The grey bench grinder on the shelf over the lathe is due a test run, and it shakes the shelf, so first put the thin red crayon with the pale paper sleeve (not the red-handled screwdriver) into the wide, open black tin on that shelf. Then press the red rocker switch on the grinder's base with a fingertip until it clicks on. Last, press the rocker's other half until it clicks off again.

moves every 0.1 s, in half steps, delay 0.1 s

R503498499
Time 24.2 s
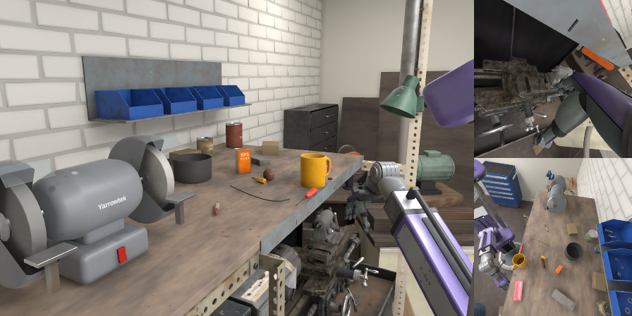C512 R597620537500600500476500597093t515490622i521603619m504605623r487605619l472601598e611582489

R503494499
R503482499e500482500
R501468498e500470500
R501464498e500466500
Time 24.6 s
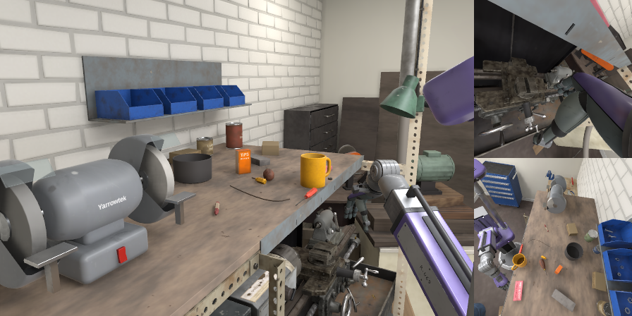C512 R597616537500600500476500597093t515490622i521603619m504605623r487605619l472601598e611579489

R501478498
hold
R502498501
hold
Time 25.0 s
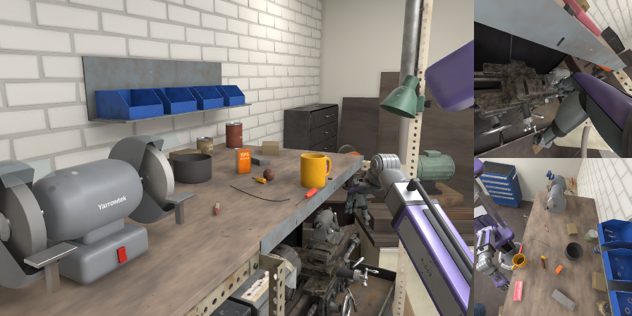C512 R597614537500600500476500597093t515490622i521603619m504605623r487605619l472601598e611577489

hold
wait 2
Ri499500500m500493501r500498501
Ri497500500m500469498r500479503l500492504
Ri495500500m501450485r500454495l502470507
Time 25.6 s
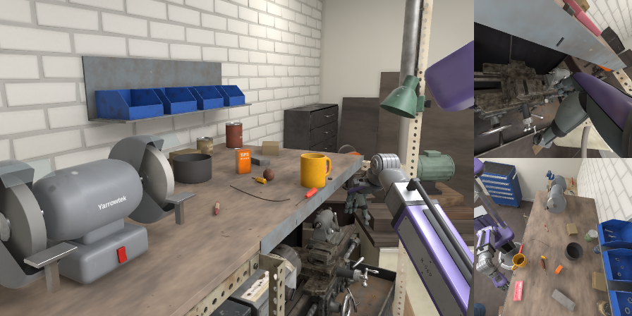C512 R597614537500600500476500597093t515490622i521603619m504601624r487604620l472601599e611576489

Rm502446472r503436471l507443493
Ri497500500m502463471r504450461l509442472
Rl508463470
Rr501492485l504486479
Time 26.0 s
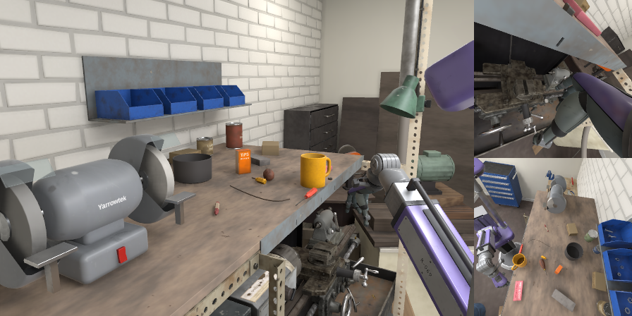C512 R597614537500600500476500597067t515490622i516603619m506541596r490536592l479539588e611576489

Rm500496493r500498496l502497490
R502498494501500498500t500502500i500498501r500498493l501499494
R499492480500502489500t500506500i500495502
R495484460497504478500t500509500i500492502
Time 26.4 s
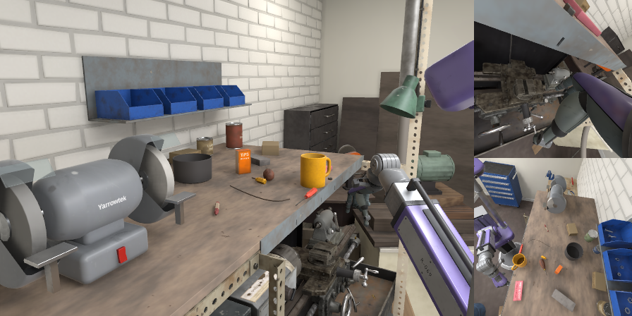C512 R597613536502600500476501597061t515492622i516601619m506536588r491532580l482533571e610576488

R489474436497506463500t500510500i500491502m500500499
R485466418498508452500t500509498i500491500
R478448409503510450500t500511492i500492495
R472432407509512452500t500511488i499491491
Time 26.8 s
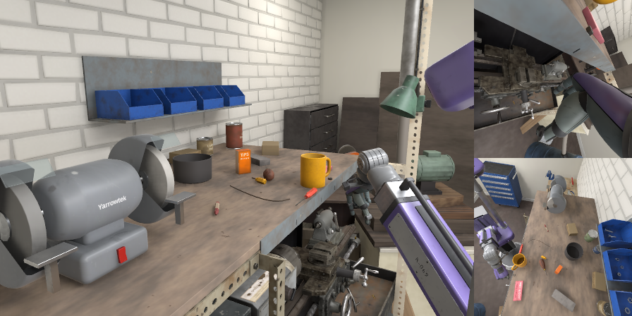C512 R595607521530595499483507598042t515505620i516589620m506536587r491532579l481533570e595571476

R465420415513510458500t500509488i500491487
R460414422513506464500t501509491i501490489
R456410429515502469500t501509494i502490493
R452408434516498474500t502510496i502489497
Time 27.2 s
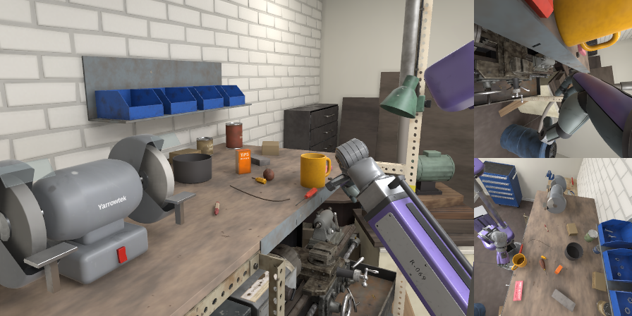C512 R589592507551586505488501599026t516516608i516579607m506536587r491532579l481533570e583565464

R441410440515492478500t501510497i501491499
R432418448511484481500t501504498
R417430459508474484500t500502499i500497499
R403444469503466486500t500502500
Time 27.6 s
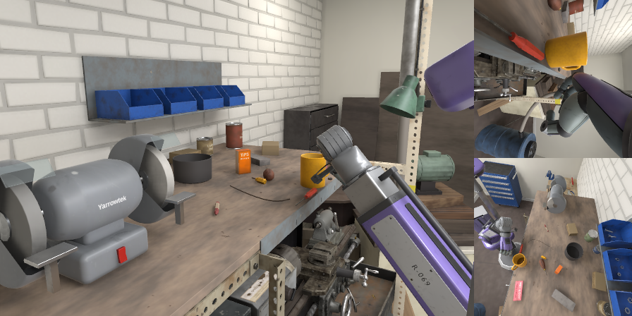C512 R575574495562576520478493597012t517525604i517569606m506536587r491532578l481533570e566553448

R393462478500460489500t499499500
R387476484498456493500t500502499i501495498m500500499r500499498l501499499
R384486486495454496500t500501500i500499500m500501500r500499499l501500500
R382490485495452496500t500502499i500498499m501500500
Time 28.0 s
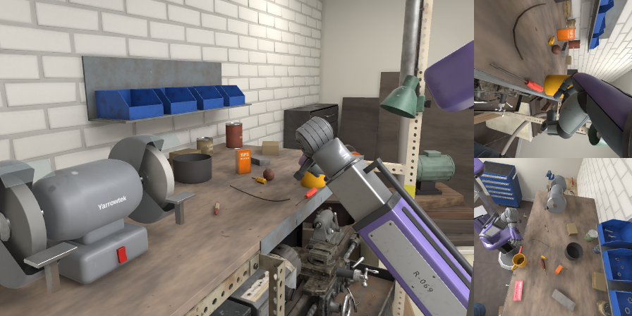C512 R553568492559572536451496587008t517527603i518566604m506536586r491531578l482532569e554548441

R383494483494452498500t501501501i500502501m500500501
R382498479494452498500i500501501l500500501
R386500475496452499500
R387502472496452501500
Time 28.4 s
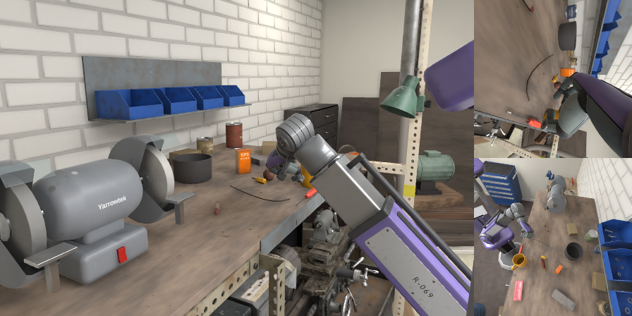C512 R529567488547572551426500568008t518528604i518567605m506536587r491531578l482532570e544546438

R389504466496452501500
R390504462496454501500
R392504457497454503500
R394506453496454505500
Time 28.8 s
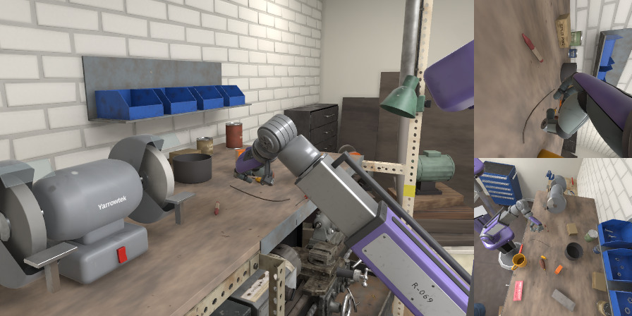C512 R507568481530573561409502542008t518528604i518567605m506536587r491531578l482532570e535545434

R403506452496458505500
R413504453496462505500
R435504463497472503500
R458502476497480503500
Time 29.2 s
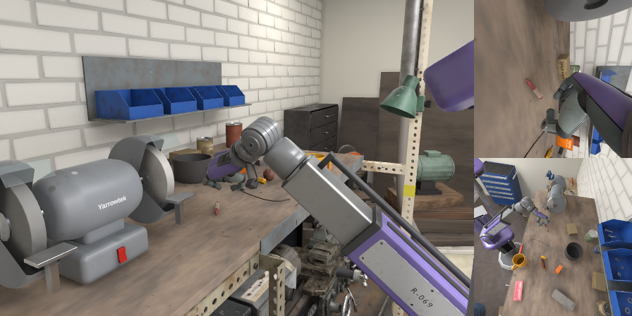C512 R489569473513575565402501519008t518528604i518567605m506536587r491531578l482532570e528545431

R479502488
R493500495499494502500
hold
R504498501
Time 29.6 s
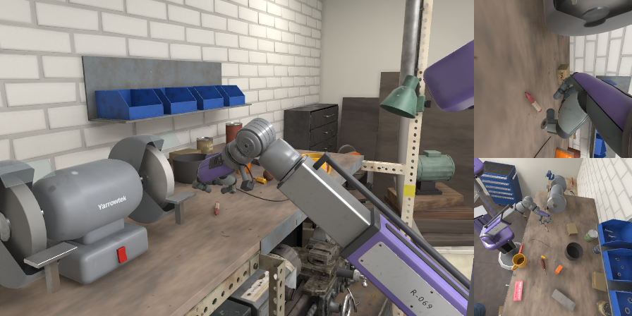C512 R485570471509575565401500514008t518528604i518567605m506536587r491531578l482532570e527546431

hold
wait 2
R506496502
hold
hold
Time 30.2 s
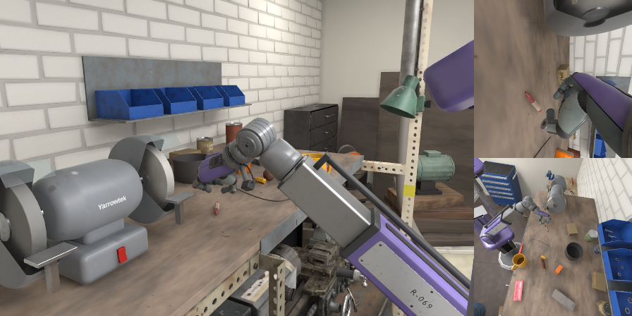C512 R486569471509575565401500514008t518528604i518567605m506536587r491531578l482532570e528545431

hold
R501512498
R501528496
R502538494
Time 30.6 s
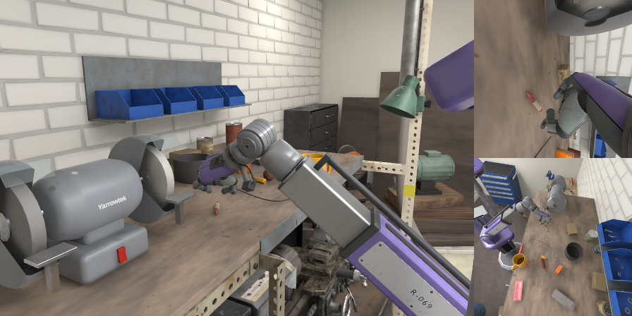C512 R486571471509575565401500514008t518528604i518567605m506536587r491531578l482532570e528546431

R502540494
R501536496
R503530499
R502524501
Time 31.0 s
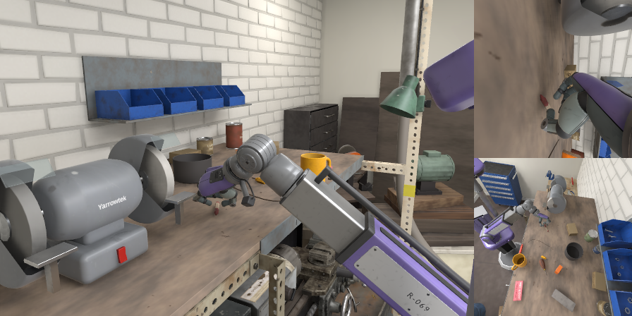C512 R486579470509575565401500514008t518528604i518567605m506536587r491531578l482532570e528554430

R502520501
hold
hold
hold
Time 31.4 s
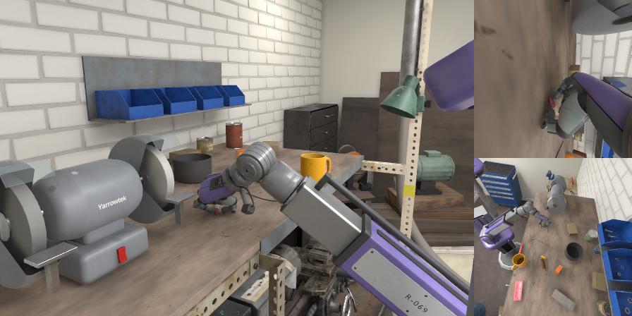C512 R485582470509575565401500514008t518528604i518567605m506536587r491531578l482532570e528557430

Rt499504499i500496499
Rt499505499i500495499
Rt500505500i501495499
Ri500495499
Ri500495499
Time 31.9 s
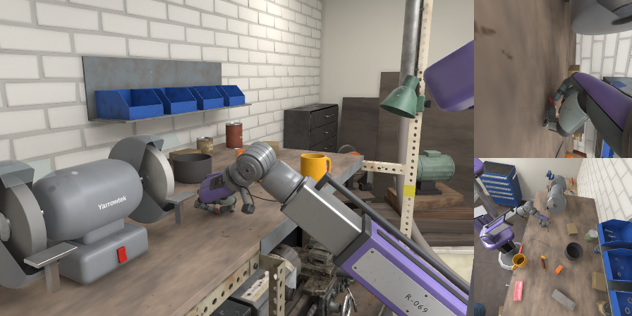C512 R485582470509575565401500514000t518533604i518562604m506536587r491531578l482532570e528557430

Rt500501500i501495499
Rt500502500i501496499
Rt500503500i501496499
Rt500504500i501496499
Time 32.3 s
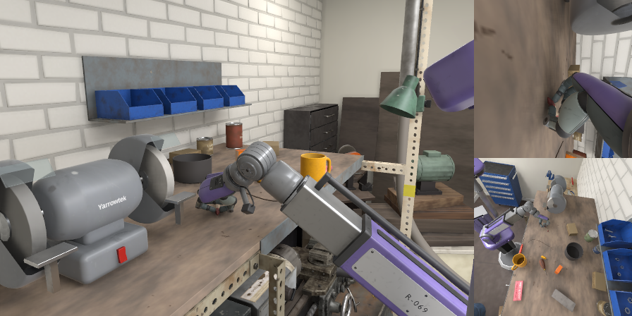C512 R485582470509575565401500514000t518536605i520556603m506536587r491531578l482532570e528557430

Rt500500499i500499500
R502500501t500501498i500499499m500499497r500500497l501500499
Rm500498496r501499496l501500497
Rt500503499i500497499m500498496l502499496
Rm500499496r500499496l501499496
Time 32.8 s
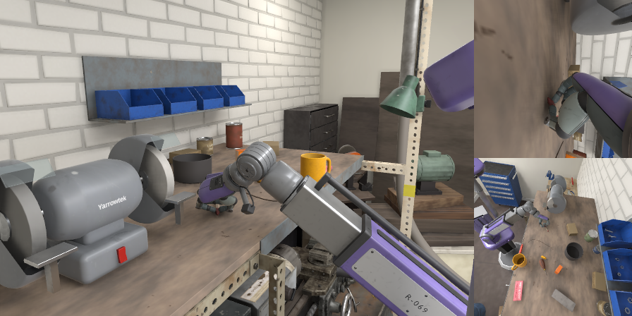C512 R485582470509575565401500514000t517536604i520556603m506535584r492531576l482532568e528557430

Rr500499496
Ri501497498m500499497r500499496
Rt501503498m500499497r500499496l501500498
R504498501i501496497m500499496l501500498
R504490501t501504497m500499496r500500496l501500497
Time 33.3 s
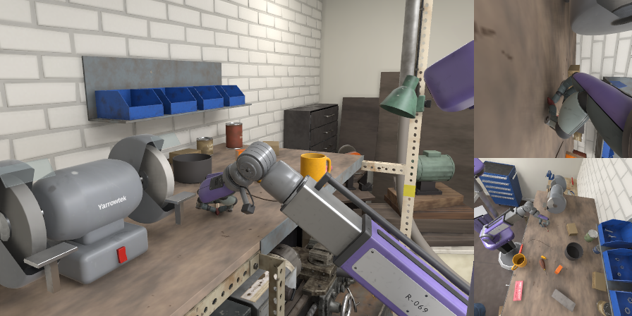C512 R485582470509575565401500514000t518537604i520556603m506533578r492529571l483531563e528557430

R502478501t500503498m501499496
R502458501499500502500t500502499i500497499m500500498l501500500
R501446504499502504500t500502498m500501501
R491448518497506509500r499500500l500500502
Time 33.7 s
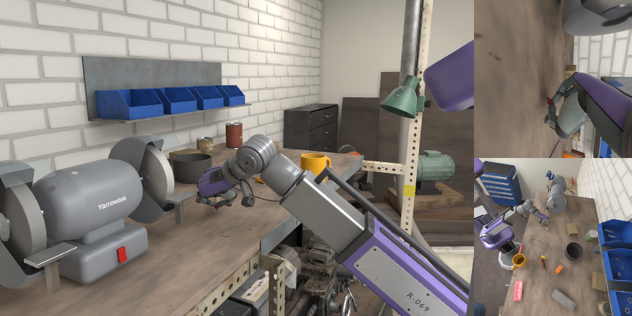C512 R485575470509576565401499514000t518537605i519556603m507533575r492529569l483531561e528551430

R479454535496512516500
R463458555494518528500
R453454572491524535500
R448452583489526543500t500502499i501498498m500500501l501501502
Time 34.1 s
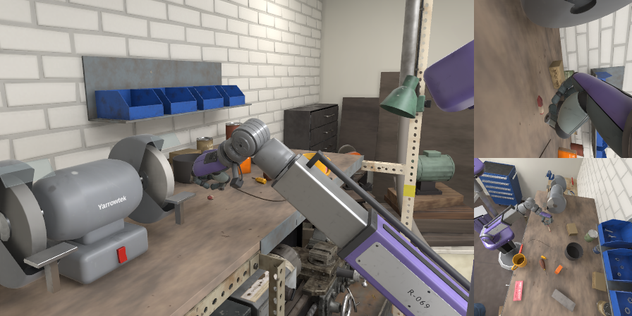C512 R478567479504579561405485526000t518538603i520553602m507534577r491529570l482531562e523545438

R448450592488528545500t500502500i500498499
R454452592487528546500t500502500i500498499r500500499
R458452593487526548500t500502499i500498499r500500498l501500500
R462454593485526548500t500503499i500497499m500500499r500500497
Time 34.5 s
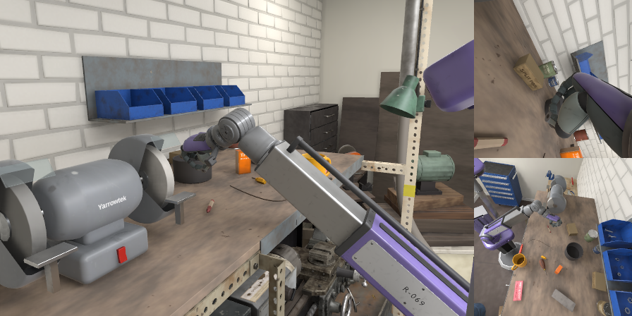C512 R468558497489584553420461545000t518540603i520552602m507533577r492529570l483531562e516540452

R468458588485524546500t500503499m500499497l501500498
R481472559491516531500t500502500i500499499r500500497l501500499
R495488526496506516500i500499499m500500499r500500498l501500501
Rm500501502r500501500
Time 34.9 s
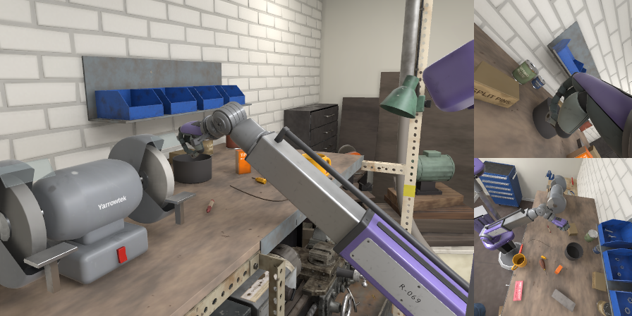C512 R462552509477584549435450557000t518540603i520552602m507533575r492529568l483531561e512538461

Rl501500503
R503498499500500500500m500500502
R505502491502498494500t500499500i500501500m500500502r500500501
R510510478504496489500t500495501i499507502m500501503r500500504l500501505
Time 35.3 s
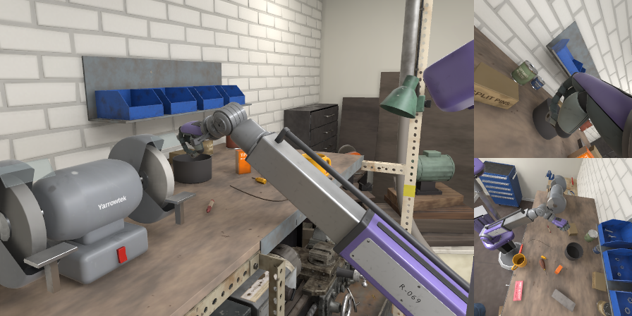C512 R462552509477584549435450557000t518540603i520552602m507533577r492530570l483531562e513538461

R518522457506492479500t500489501i498513503m500503505r500500505l500501506
R524532441509488469500i498513503m500503505r499500505l500501504
R531538426512482460500t500492501m500501503r499501503l500501502
R538542420513480454500t500496500m499501502r499501502l500501502
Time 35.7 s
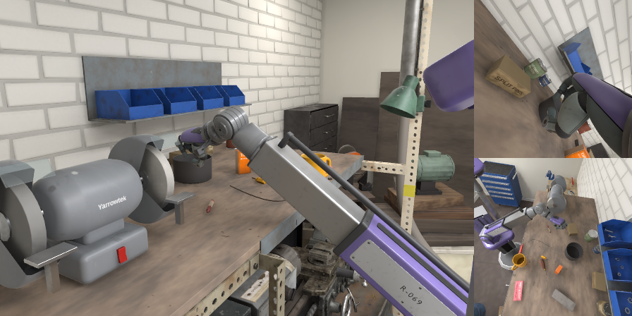C512 R467558499490584553422460548006t518530604i518566605m507536583r491530576l482532567e514541452

R543544416513478452500m499500502l500501502
R545544416513476452500l500501502
R546540425512478455500m500500502l500500502
R543534435509480458500
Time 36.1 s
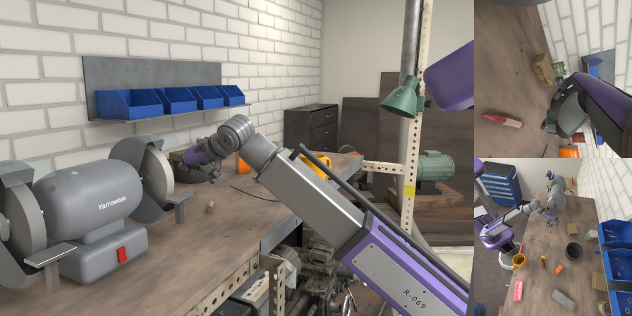C512 R476567483507579561407484532009t518528604i518567605m506536585r491531578l482532569e518545439

R533526450505484468500m500500502
R524518464504488478500
R516510480502494488500
hold
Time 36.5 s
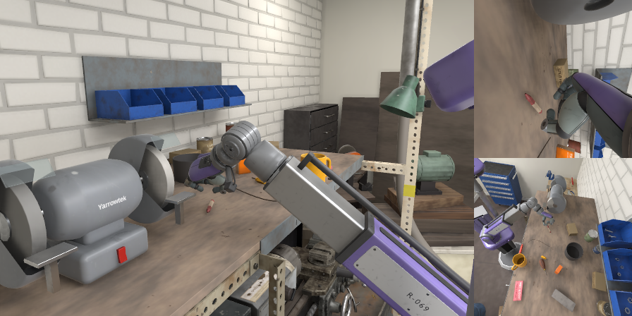C512 R481571475515575565403499523009t518528604i518567605m506536587r491531578l482532570e520547432

hold
hold
R502510501
R502524501
R502534501
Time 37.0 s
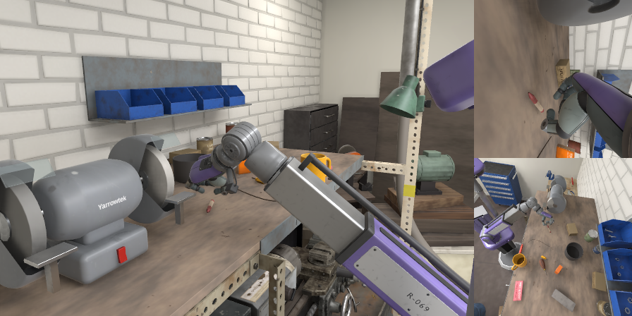C512 R481572475515575565403500523009t518528604i518567605m506536587r491531578l482532570e520548432

R502536501
R503530499
R503524499
R502520501
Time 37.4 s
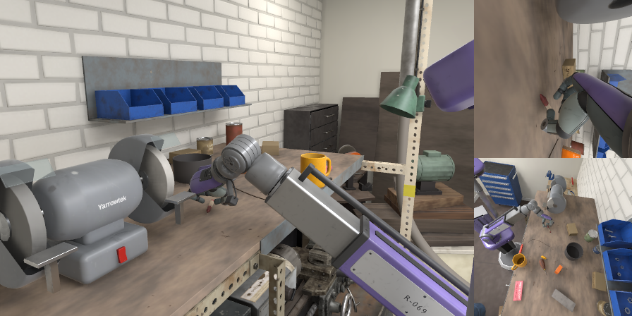C512 R481579475515575565403499523009t518528604i518567605m506536587r491531578l482532570e521555432

R502518501
R504510501
hold
R504500499499498497500
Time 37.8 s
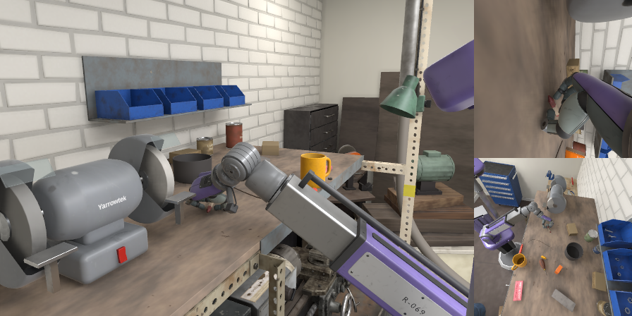C512 R481582475515575565403499523009t518528604i518567605m506536587r491531578l482532570e521557432

Rt500504500i501496500
Rt500505500i501495499
hold
Ri501495499
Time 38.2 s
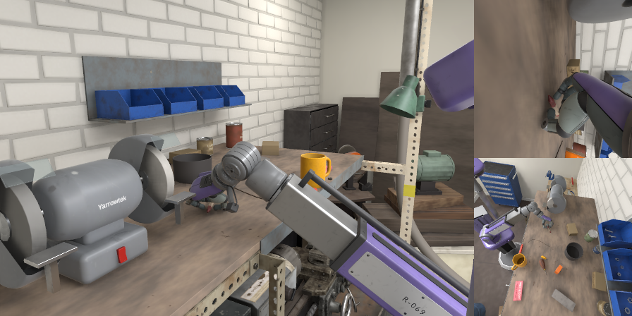C512 R481582475515575565403500522004t518531604i518565605m506536587r491531578l482532570e521557432

Ri501495499
Rt500501500
Rt500502500i501496499
Rt500503500i500496499
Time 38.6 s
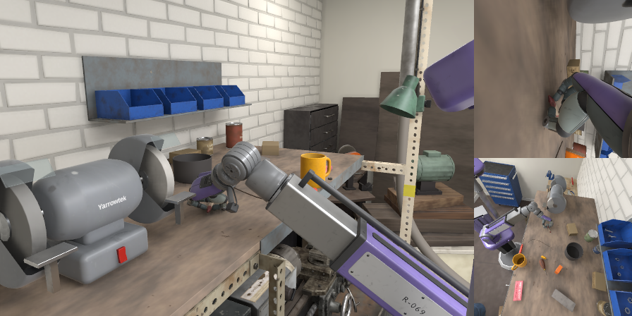C512 R481582475515575565403500522000t518533604i519561604m506536587r491531578l482532570e521557432

Rt500503500i500496500
R504500501t500503500i500496500
Rt500503500i500500501
Rt500500499i500498499m500500499
Rt501502497i501496497m500499496r501499496l501500497
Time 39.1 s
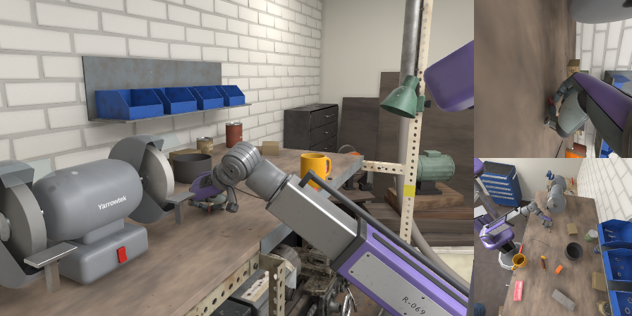C512 R481582475515575565403500522000t517536604i519558604m506536585r491531578l482532569e521557432

Rm500498496l502499496
Rt501504498i501496498m500498496r500499496
Rt500503499m500498496r500499496l501499496
Rm500498496r500499496l501499496
Rm501499496r500499496
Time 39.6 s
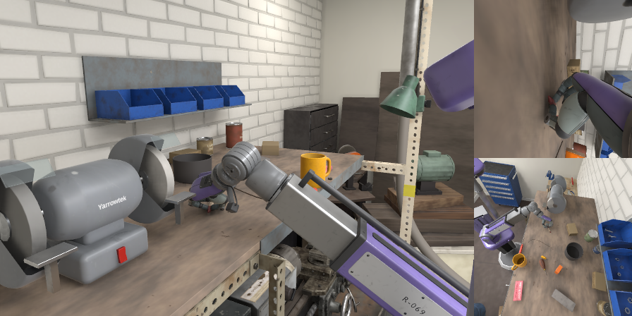C512 R481582475515575565403501522000t518537604i519557603m506534580r492530573l483531564e521557432

Rm501499496r500499496l501500497
R502498501m500499496r500499496
R502490501
R502478501m500500497r500500496l500501499
R504462501t500501499i500498499r500500497
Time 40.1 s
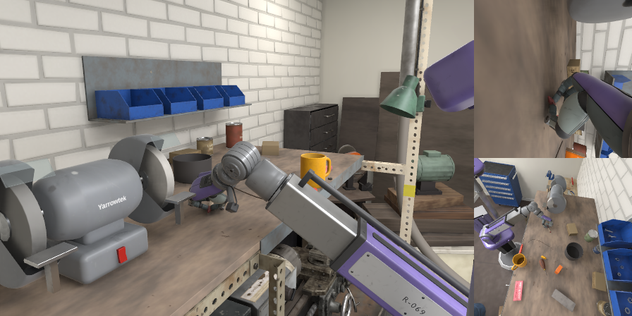C512 R481582475515575565403501522000t518537604i519557603m507532576r492529569l483530560e521555432

R501450503499502502500m500501500r500501498l500500502
R492452510497502508500m500501502r500501500l500500503
R483462517493504514500m500501503r500501501l500500504
R469470531489508526500
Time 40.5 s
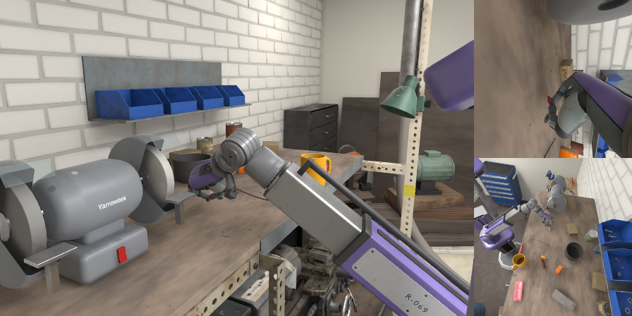C512 R479573476514576563403498523000t518537604i519557603m507533575r492530568l483531561e519548435

R459472543483510534500
R454470551479512539500
R454466558476512542500
R454462562475514544500
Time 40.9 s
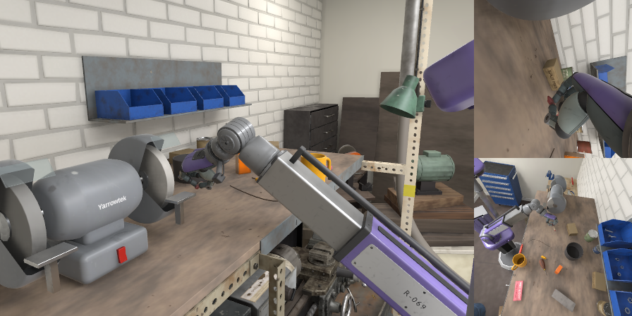C512 R472569483502584555406483530000t518537604i519557603m507534577r492530570l482531562e517545442

R458458563475514546500t500503499i500497499
R465456566475516546500t500503498l501500500
R472454571475516546500t500504498i501496499m500499498r500499497l501500499
R477454575474516544500i501496498m500499497r500499496l501500498
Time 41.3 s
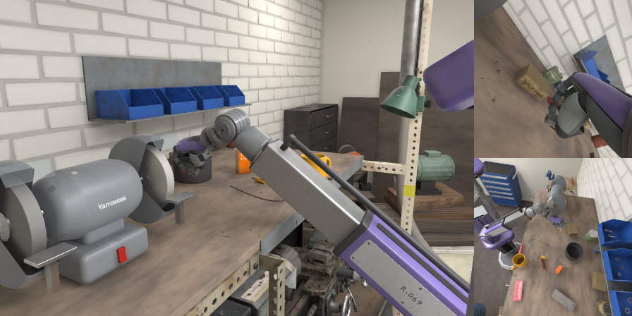C512 R461560496478590538421461546000t518537604i519557603m507534577r492530569l483531562e514540459

R483452577474516544500
R488454579472518541500m500500498r499500497l501500499
R495456583472518541500r499500497
R502462588471520538500
